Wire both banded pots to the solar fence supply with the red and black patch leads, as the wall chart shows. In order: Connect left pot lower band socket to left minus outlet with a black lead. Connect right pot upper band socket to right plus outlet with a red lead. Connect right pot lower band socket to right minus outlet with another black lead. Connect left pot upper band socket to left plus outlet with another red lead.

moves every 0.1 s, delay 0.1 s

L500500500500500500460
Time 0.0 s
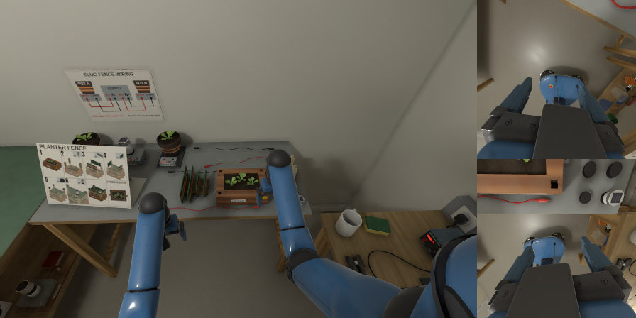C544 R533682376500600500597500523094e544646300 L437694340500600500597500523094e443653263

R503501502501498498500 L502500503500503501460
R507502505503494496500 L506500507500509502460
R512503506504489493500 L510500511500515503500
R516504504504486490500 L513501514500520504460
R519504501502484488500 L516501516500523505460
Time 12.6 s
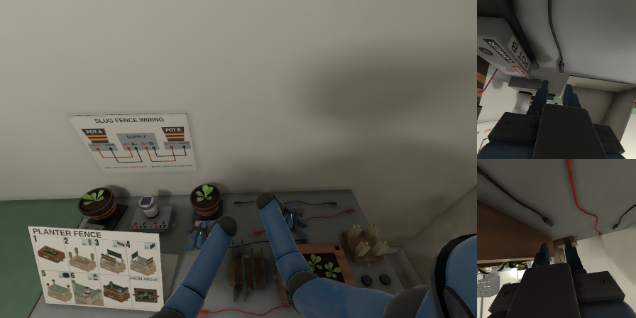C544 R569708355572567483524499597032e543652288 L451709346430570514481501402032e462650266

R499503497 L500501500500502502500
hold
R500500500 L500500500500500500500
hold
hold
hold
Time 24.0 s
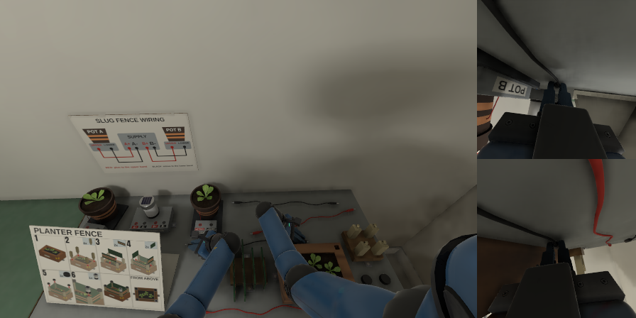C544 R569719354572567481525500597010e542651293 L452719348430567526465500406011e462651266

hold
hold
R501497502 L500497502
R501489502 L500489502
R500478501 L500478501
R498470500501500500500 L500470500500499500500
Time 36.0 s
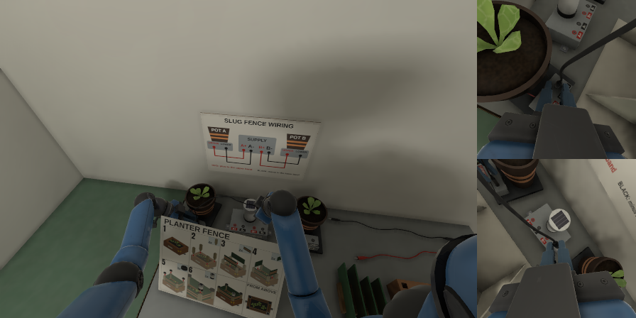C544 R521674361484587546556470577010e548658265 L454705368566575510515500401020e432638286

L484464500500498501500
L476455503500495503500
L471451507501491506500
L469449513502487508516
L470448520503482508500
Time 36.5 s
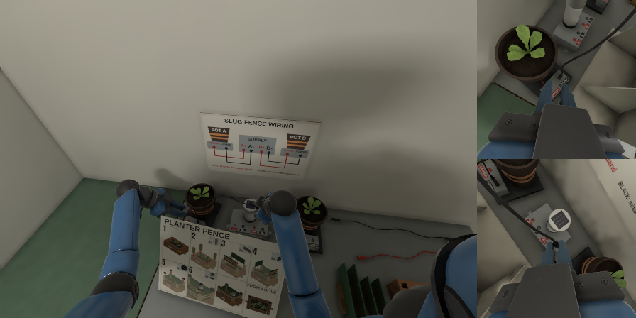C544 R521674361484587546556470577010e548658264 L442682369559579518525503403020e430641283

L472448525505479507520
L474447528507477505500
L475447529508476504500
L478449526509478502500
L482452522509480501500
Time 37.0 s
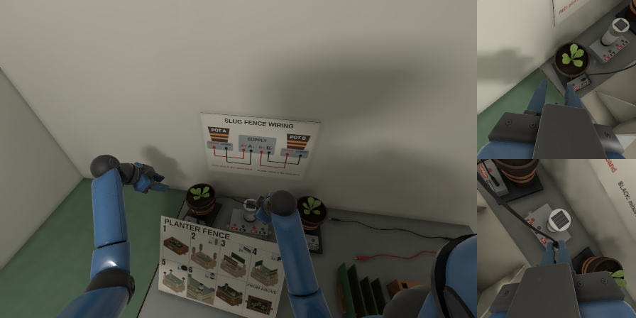C544 R521674361484587546556470577010e548658264 L427654383537580547561517423040e428637286

L486462515508484500500
L491472510506489499500
L495485506503494500500
L499495502501498500500
hold
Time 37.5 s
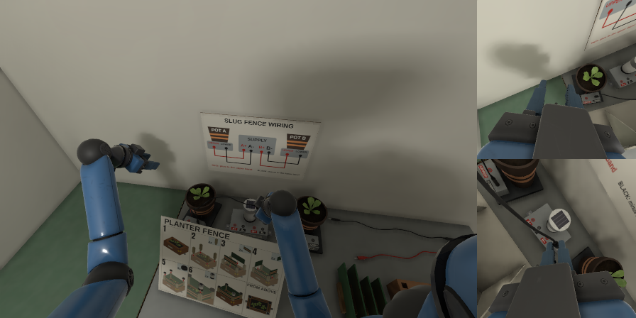C544 R521674361484587546556470577010e548658265 L421638390525574562576524440040e427636288

hold
hold
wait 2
R499500500 B499498501
R498500500 L500500500 B499497501
R498499500 B499497501
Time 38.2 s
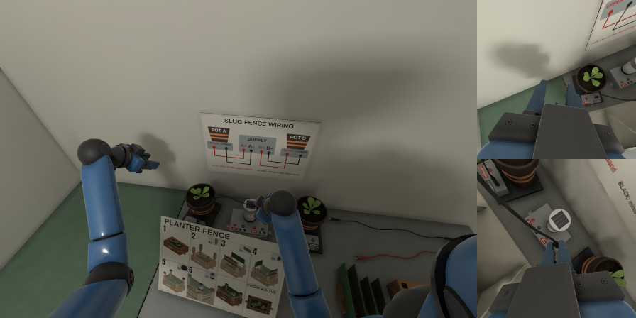C544 R521674361484587546556470577010e549658264 L421638390525574562576524440040e428636288

R498499500 B499497501
R497500501 B498495502
R496500501 B498495502
R496500500500501500500 B497494502
R496500500 B497494502
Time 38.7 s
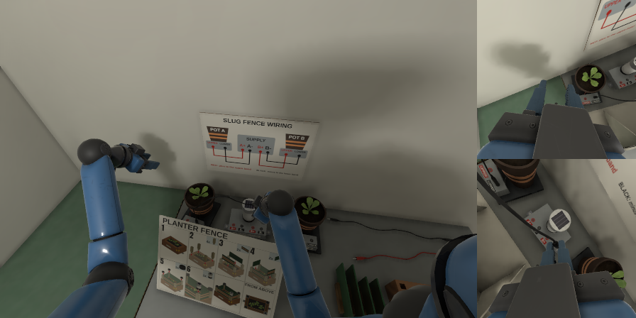C544 R519674361484587546556470577010e548658265 L421638390525574562576524440040e428636288

R495499501 B497493503
R495499501 B497493503
R494500501500501500500 B497491503
R494500501 B497491503
R494500501 B496491504
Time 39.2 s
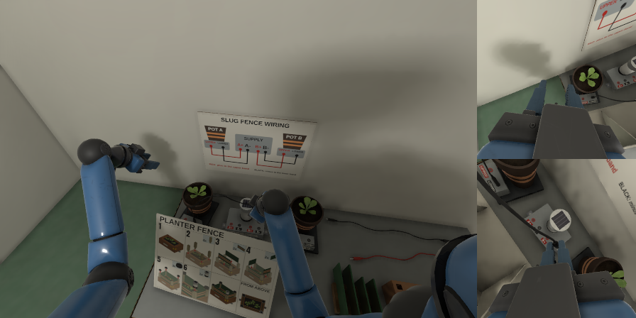C544 R516674362485587546557470576010e548658267 L421638390525574562576524440040e428636288

R494500501 B496490504
R493499501500501500500 B496489504
R492499501 B495489504
R492500502500501500500 B495489504
R492500502 B495488504
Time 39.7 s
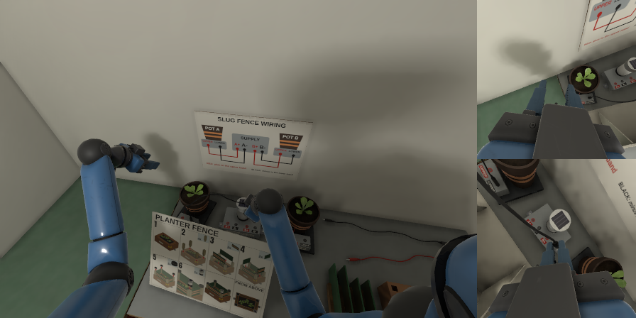C544 R512674362485588546558470576010e546658268 L421638390525574562576524440040e428636288

R492499502500501501500 B495488505
R491500501 B495487505
R490500501500501500500 B495487505
R491500502 B494486505
R491499503500501500500 B494486505
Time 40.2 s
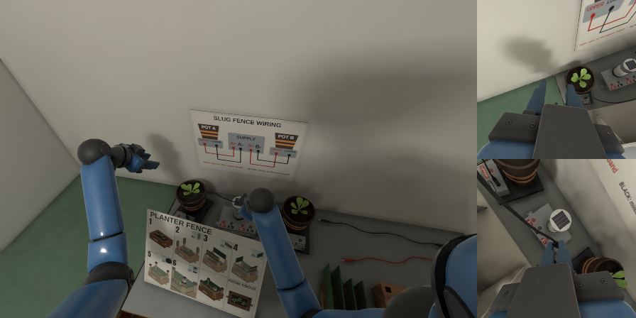C544 R507674364486587546560470574010e545657270 L421638390525574562576524440040e428636288

R490499502 B494486505
R490500502500501500500 B494486505
R490500502500501500500 B494485506
R490499502500501500500 B494485506
R490499503500501500500 B494484506
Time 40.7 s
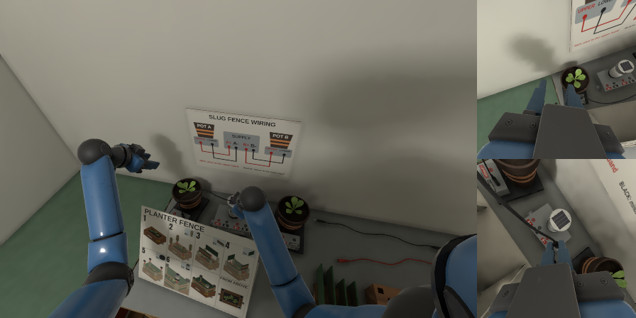C544 R501674365487587547561470573010e542657273 L421638390525574562576524440040e428636288

R489500503500501500500 B494484505
R489500503500502500500 B494484506
R490500503 B493485506
R489499502500501500500 B493484506
R488499502 B493484506
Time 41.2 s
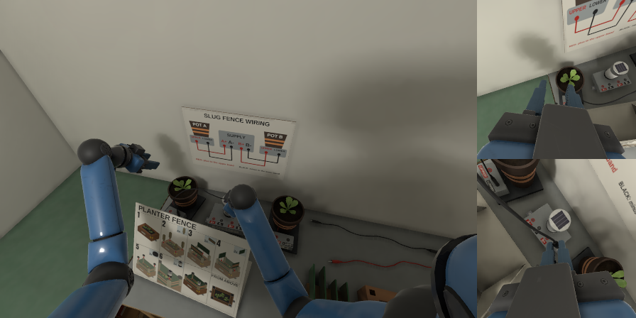C544 R495675366488588547563470572010e539656276 L421638390525574562576524440040e428636287

R489499503500501500500 B494484506
R490500503 B494484506
R489500503500501501500 B494484506
R489500504501502501500 B493484506
R489499503 B493484506
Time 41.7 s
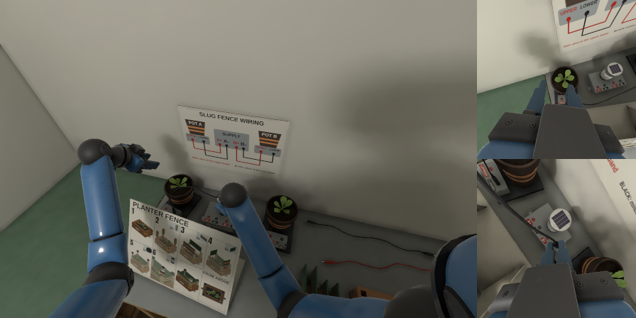C544 R489674368489587547565470570010e536654279 L421638390525574562576524440040e428636287

R489499502500501500500 B493484506
R490499503 B494484505
R490500504500501500500 B494485505
R490500504500501500500 B494485506
R489500503500501500500 B494485506
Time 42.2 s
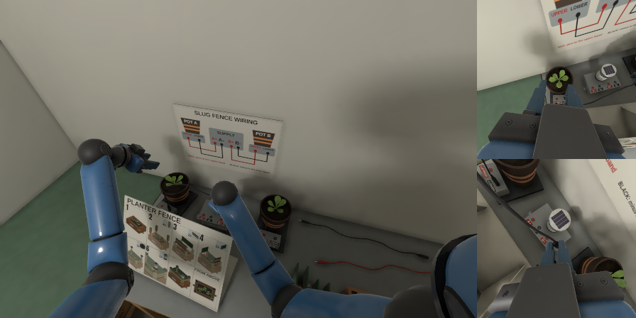C544 R483674370490587548566470569010e532653282 L421638390525574562576524440040e428636288

R489499503500501500500 B494485506
R490499503500501500500 B494485505
R491499503500501500500 B494486505
R491500503500501500500 B494486505
R491500503500501500500 B494486505
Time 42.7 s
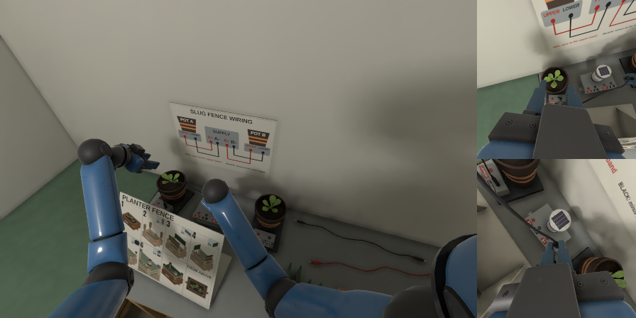C544 R478674372491587548567470567010e528651285 L421638390525574562576524440040e428636288

R491499503500501500500 B495486505
R491499503 B495488505
R491500503500501500500 B495488505
R492500502 B495488504
R493499502500501500500 B495488504
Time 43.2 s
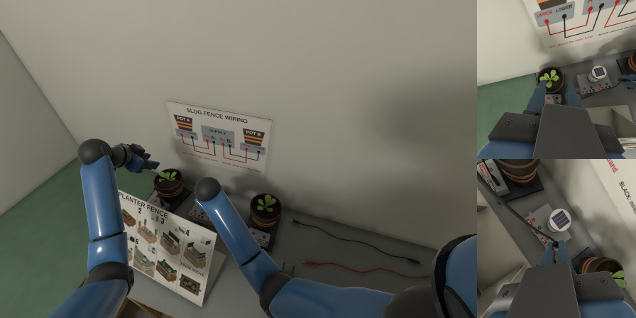C544 R473674374492587548569470566010e525649287 L421638390525574562576524440040e428636288

R493500503 B495489504
R493499503500501500500 B496490504
R494499502 B496490504
R493500502 B496491504
R494500502500501500500 B497491503
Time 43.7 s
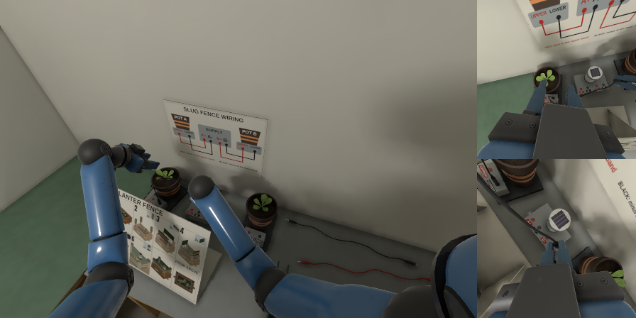C544 R469674375493587548570470565010e522647289 L421638390525574562576524440040e428636288

R495499501 B497492503
R495499502 B497492503
R495500502 B497493502
R496500501 B497494502
R497500501500501500500 B497495502
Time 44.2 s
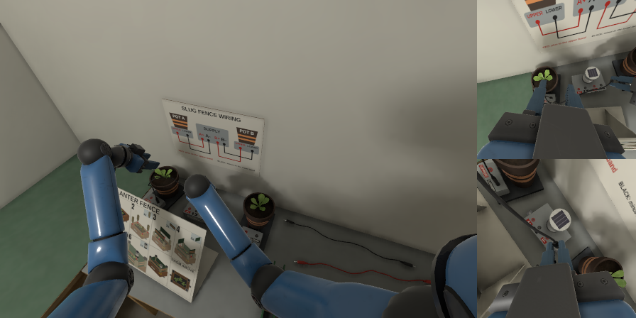C544 R466674376493587548570470565010e520646290 L421638390525574562576524440040e428636288

R496499501 B498495502
R496499501 B499495502
B499496502
R499500501 B499497501
R498500501 B499498500
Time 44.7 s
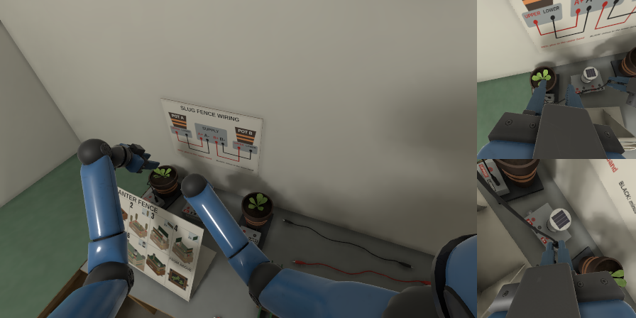C544 R465674377494588548571470564010e519645291 L421638390525574562576524440040e428636288

B499498500
hold
R499499500
R500500501
R500500501 B500500501
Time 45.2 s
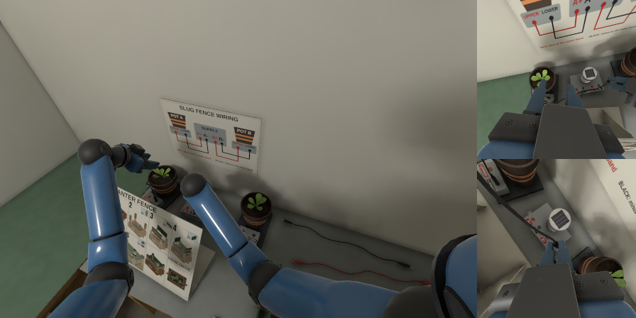C544 R464674377494587548571470564010e518645292 L421638390525574562576524440040e427636288

hold
hold
hold
hold
R494507502499499508500
R485516505498499516500
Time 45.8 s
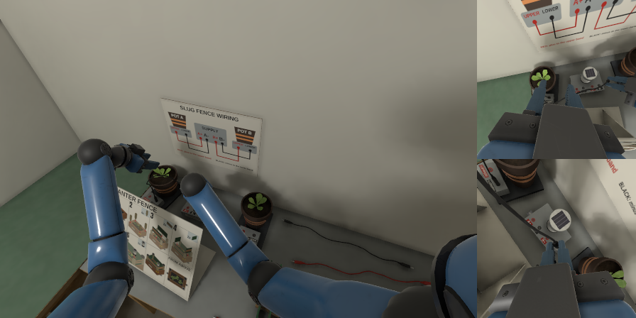C544 R463675378489587547572474565010e519645292 L421638390525574562576524440040e428636288

R473523507498498523500
R465527507500498526500
R474534509502500521500
R488539511504503514500
R498534509505503508500
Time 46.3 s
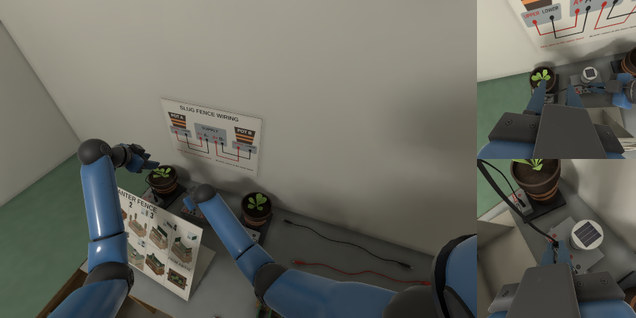C544 R450692383459577548576500565010e523647291 L421638390525574562576524440040e427636288

R502525505504502503500
R503514502
R501505500501501500500
hold
hold
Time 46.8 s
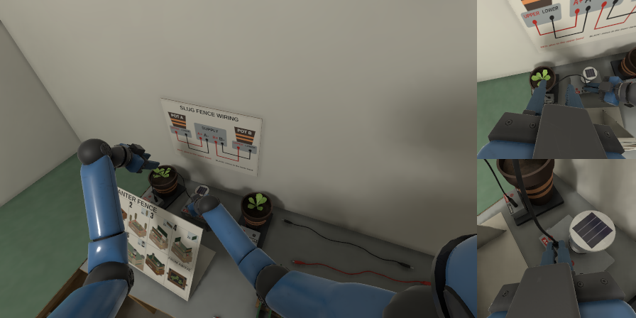C544 R451700384458574552578500563010e524647290 L421638390525574562576524440040e427636288

hold
hold
hold
hold
hold
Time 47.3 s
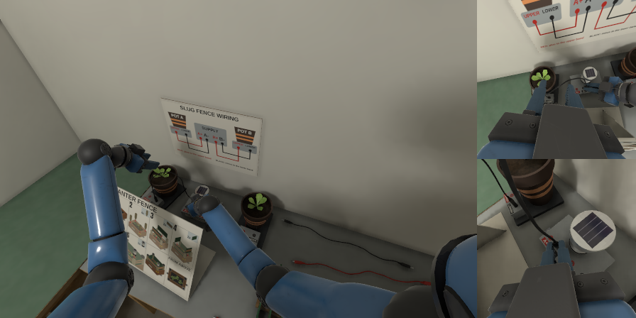C544 R451700384458574552578500563010e524647290 L421638390525574562576524440040e427636288

hold
hold
hold
hold
R501504500
R501508500
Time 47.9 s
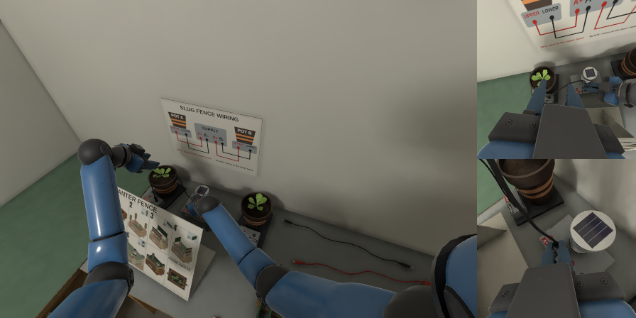C544 R451700384458574552578500563010e524647290 L421638390525574562576524440040e427636288

R500509500
R500507500
R500507499
R500508499
R500506500
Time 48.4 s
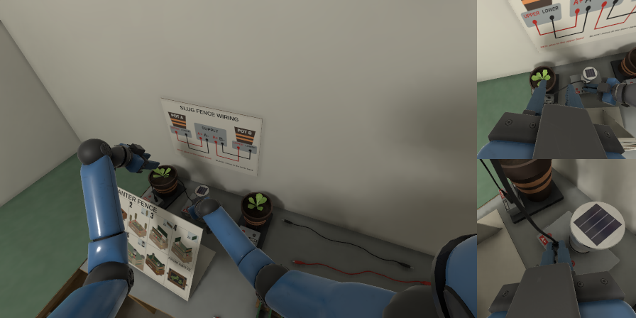C544 R451705384458574552578500563010e523647291 L421638390525574562576524440040e427636288

hold
R500504500
hold
hold
R500507500
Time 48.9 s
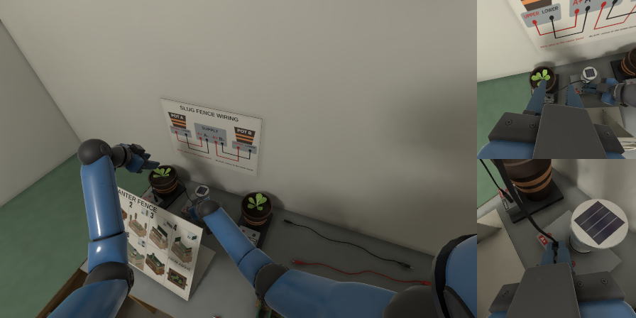C544 R451706384458574552578500563010e523647291 L421638390525574562576524440040e427636288

R500510499
R501514498
R501518498
R501518498
hold
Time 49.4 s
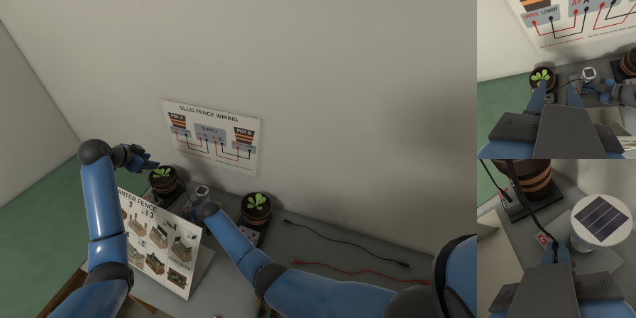C544 R450708385457572554578500563011e522646293 L421638390525574562576525440040e427636289

R500512499
hold
hold
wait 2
R500506499
R501502498497500499510
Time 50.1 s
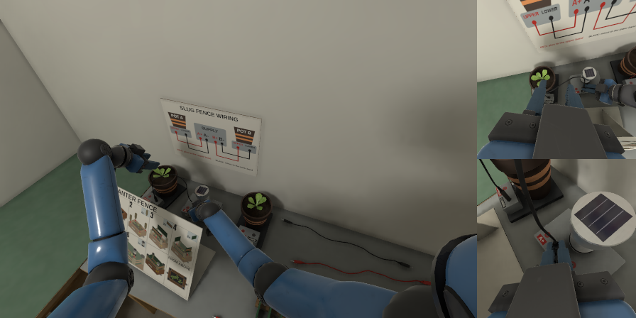C544 R450708385457573554578499563010e522646292 L421638390525574562576525440040e427636289

R500501498498500499509
hold
hold
L501499499500500500493
R502496498 L507502500499501501500
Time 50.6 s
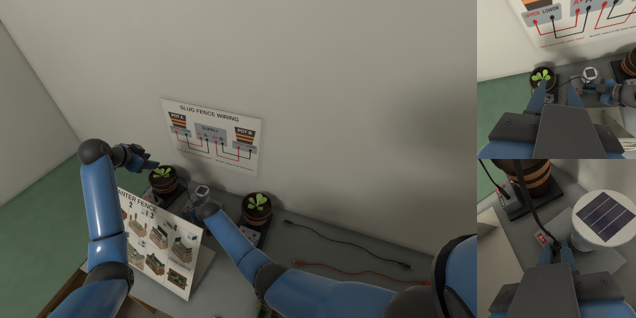C544 R451708384458574552578500563019e523646291 L421638390525574562576524440040e427636288

R504492496 L513506500498503503500
R505487495 L516507500498503503500
R506482494 L516506500498503503500
R507474492500499500500 L518507499497503504500
R509466491501498498500 L521508498496504505500
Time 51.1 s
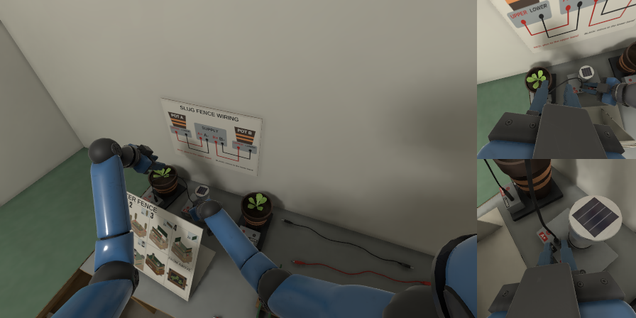C544 R453702381458574552578500563019e527650287 L429641390524578558572526436033e432636289

R518459492505496493500 L528512496495506506500
R530457495508495487500 L532515495495507508500
R544464503509496481500 L533518494494506509500
R555474510509498477500 L531518492493506509500
R561484513508500475500 L527519490493506508500
